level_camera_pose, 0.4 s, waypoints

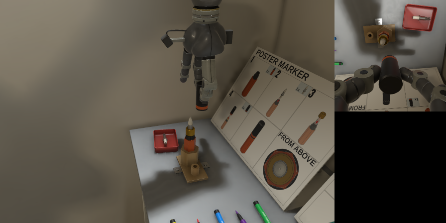R 85 296 619, 0 100 0, -13 0 99, 24, tips 0 -25 174, 30 102 174, 0 22 177, -30 95 176. Camera 519, -1 50 87, 100 2 0
R521574405500600500487500599024t500500500i500500500m500500500r500500500

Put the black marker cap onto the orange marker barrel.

R514574400500600500415499553010t500528488i500507495m500457477
